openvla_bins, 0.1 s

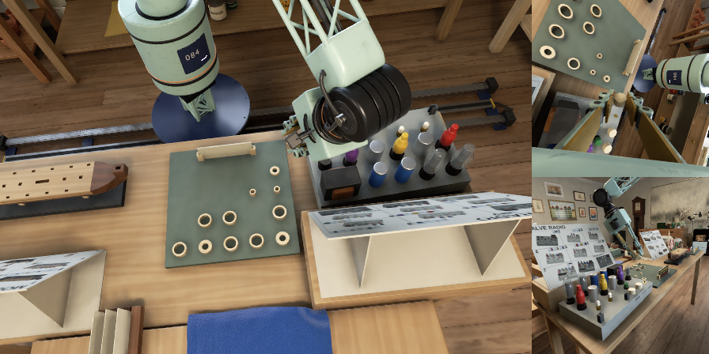R 64 -87 824, -23 5 97, -34 -94 -4, 30. Base. Camera 880, -8 -47 -88

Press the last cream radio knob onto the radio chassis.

136 119 133 115 109 132 0 128 128 128
